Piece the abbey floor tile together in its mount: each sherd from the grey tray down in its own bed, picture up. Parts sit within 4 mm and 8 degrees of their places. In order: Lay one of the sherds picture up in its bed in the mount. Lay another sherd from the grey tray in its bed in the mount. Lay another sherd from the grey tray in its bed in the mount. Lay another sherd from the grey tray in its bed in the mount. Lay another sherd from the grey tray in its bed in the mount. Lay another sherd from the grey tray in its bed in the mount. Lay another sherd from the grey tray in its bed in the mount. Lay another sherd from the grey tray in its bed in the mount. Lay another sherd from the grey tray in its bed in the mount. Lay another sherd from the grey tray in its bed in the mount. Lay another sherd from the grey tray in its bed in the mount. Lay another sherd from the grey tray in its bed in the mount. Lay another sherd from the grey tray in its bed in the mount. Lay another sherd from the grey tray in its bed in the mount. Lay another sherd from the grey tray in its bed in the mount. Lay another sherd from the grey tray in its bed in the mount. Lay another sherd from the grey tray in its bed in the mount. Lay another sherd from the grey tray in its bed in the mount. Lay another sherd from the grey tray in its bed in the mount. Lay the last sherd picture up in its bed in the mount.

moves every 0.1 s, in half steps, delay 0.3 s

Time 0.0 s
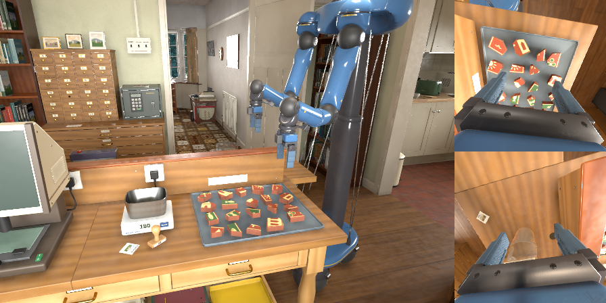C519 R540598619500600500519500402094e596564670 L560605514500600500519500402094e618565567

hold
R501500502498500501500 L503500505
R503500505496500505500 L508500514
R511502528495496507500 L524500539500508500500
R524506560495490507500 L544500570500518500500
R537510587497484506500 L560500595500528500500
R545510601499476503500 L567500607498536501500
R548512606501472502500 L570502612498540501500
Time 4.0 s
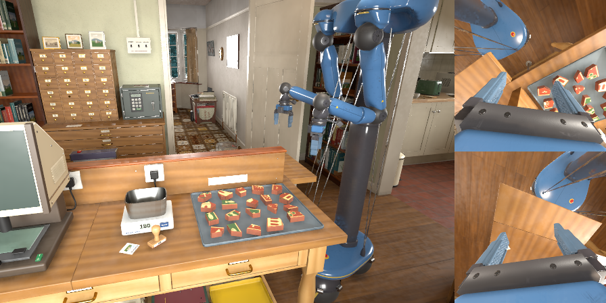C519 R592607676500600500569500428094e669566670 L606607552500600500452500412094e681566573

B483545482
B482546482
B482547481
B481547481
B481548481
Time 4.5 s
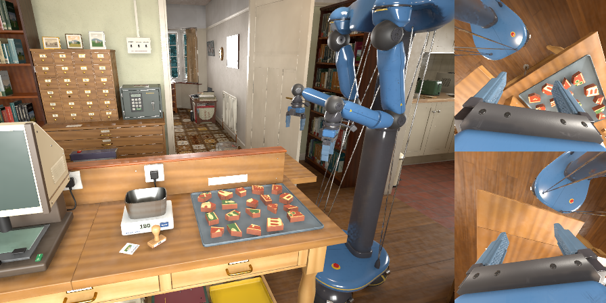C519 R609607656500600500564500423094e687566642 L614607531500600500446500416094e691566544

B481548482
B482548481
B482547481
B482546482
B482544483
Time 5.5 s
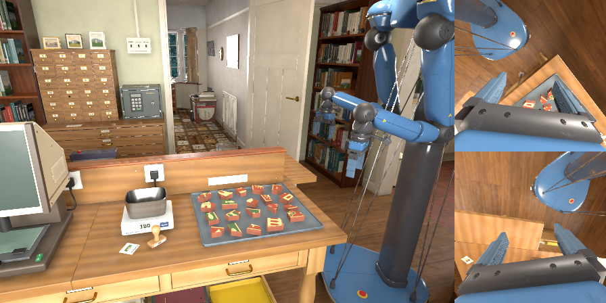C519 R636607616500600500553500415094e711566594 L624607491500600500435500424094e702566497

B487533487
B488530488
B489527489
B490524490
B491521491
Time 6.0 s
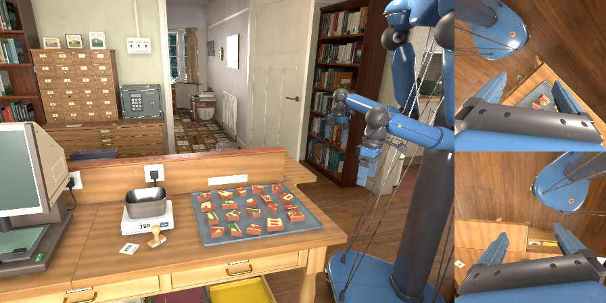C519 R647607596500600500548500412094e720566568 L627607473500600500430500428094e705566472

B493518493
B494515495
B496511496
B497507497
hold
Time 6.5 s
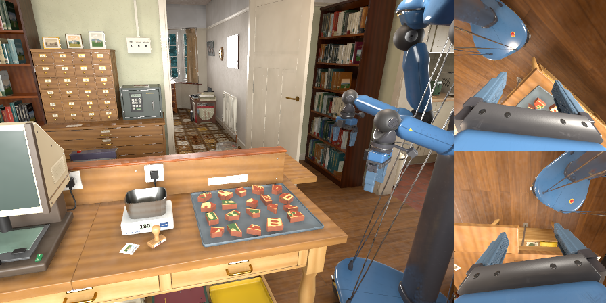C519 R652607586500600500545500411094e724566558 L629607464500600500428500430094e706566462

B499502498
B498504496
B497509493
B495514490
B493518487
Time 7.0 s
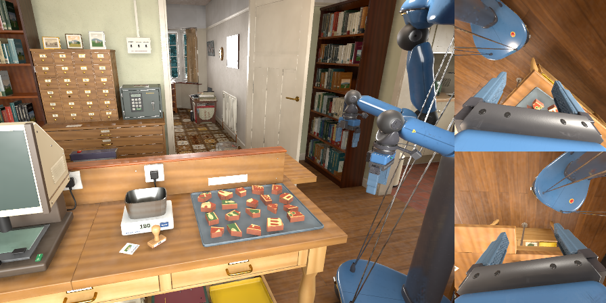C519 R653607583500600500544500410094e725566554 L629607461500600500427500431094e706566458

B491522483
B490526480
B489530477
B488533475
B487535473
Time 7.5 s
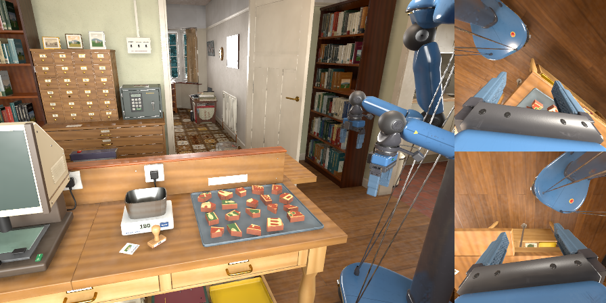C519 R658607577500600500540500408094e728566545 L628607456500600500425500434094e706566450

B487538471
B486541468
B485543466
B484545466
B483546465
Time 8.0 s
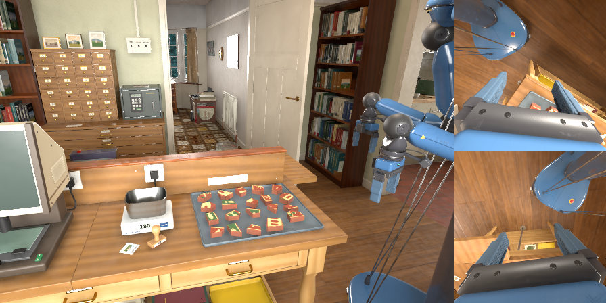C519 R669607560500600500530500404094e735566517 L625607443500600500418500443094e701566426

B483547464
B483547463
B484547463
B484547464
B484546465
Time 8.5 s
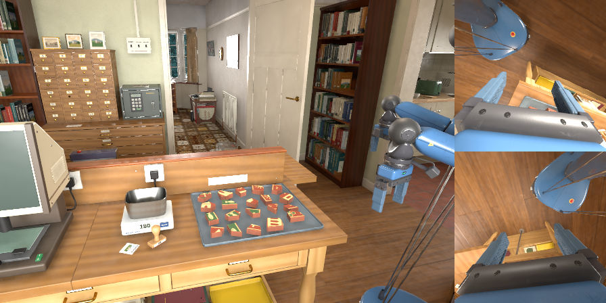C519 R679607538500600500516500401094e739566486 L621607428500600500411500455094e693566400

B484545466
B484543466
B485541468
B486539470
B487536472
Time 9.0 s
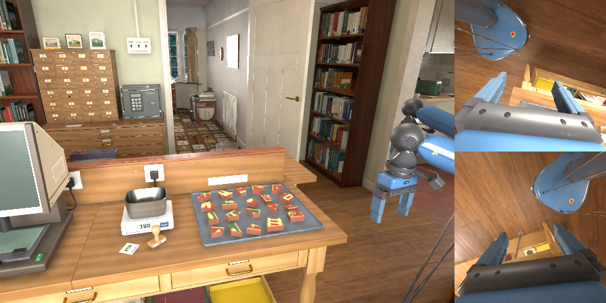C519 R686607517500600500504500400094e739566461 L614607415500600500406500466094e684566381

B488533474
B489529477
B490526480
B491522483
B493518486
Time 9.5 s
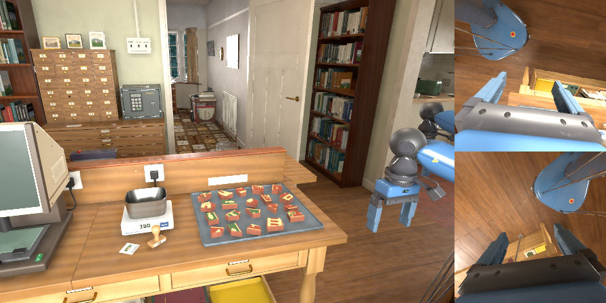C519 R690607497500600500493500400094e737566436 L607607404500600500403500477094e672566362

B495514489
B496510493
B498505496
B500502498
B501504496
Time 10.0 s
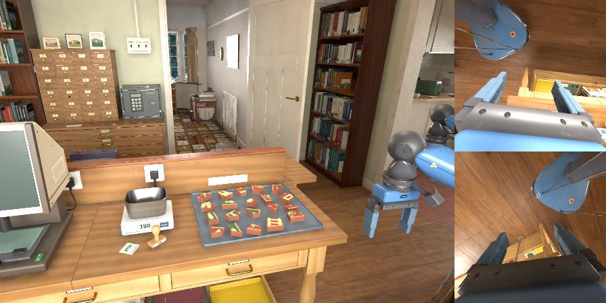C519 R691607486500600500486500401094e734566421 L602607398500600500401500483094e665566352

B501510493
B502517488
B503522483
B504528479
B505533476
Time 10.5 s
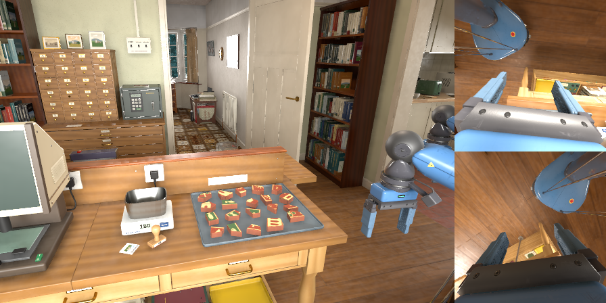C519 R691607485500600500485500401094e732566419 L601607398500600500401500485094e662566351

B506537472
B507540469
B508544466
B508549462
B509552459
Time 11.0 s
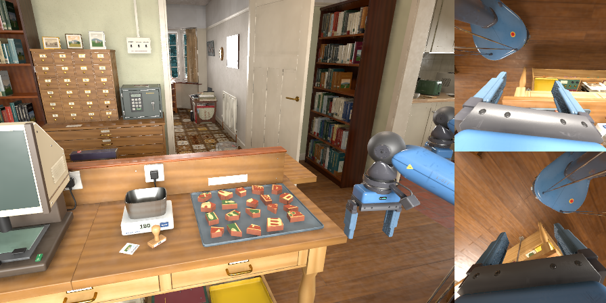C519 R684607473500600500475500403094e718566403 L586607396500600500400500495094e641566343

B509555458
B510558456
B511560454
B511560453
B511561453
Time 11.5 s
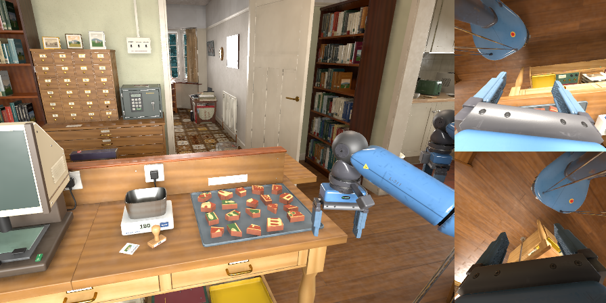C519 R674607460500600500462500407094e699566387 L566607397500600500400500508094e616566337

B511562452
B511562452
B511561453
B511560454
B511559455
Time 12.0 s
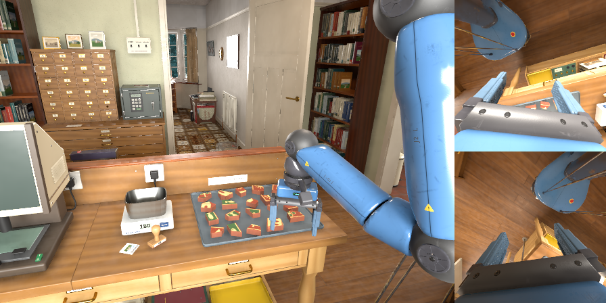C519 R657607445500600500446500416094e669566368 L540607401500600500403500526094e578566334

B510557456
B509554458
B508550461
B508547464
B507543466
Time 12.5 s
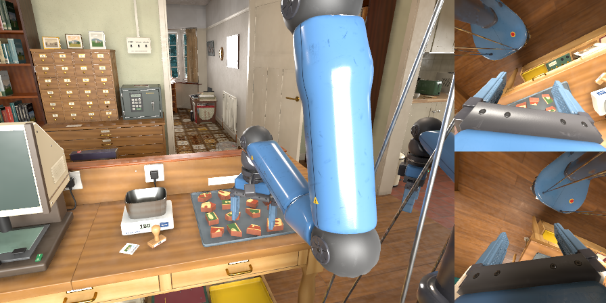C519 R638607433500600500432500426094e637566355 L515607411500600500409500542094e541566337

B507540469
B506535473
B505530477
B503525481
B502520485
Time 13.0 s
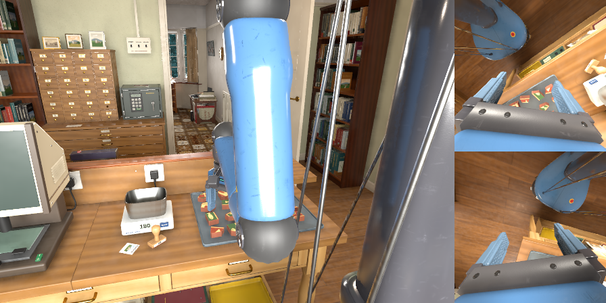C519 R623607426500600500423500436094e611566349 L498607421500600500416500554094e513566345

B502514489
B501508494
hold
hold
R503500501500500500460 L503498501500500500482
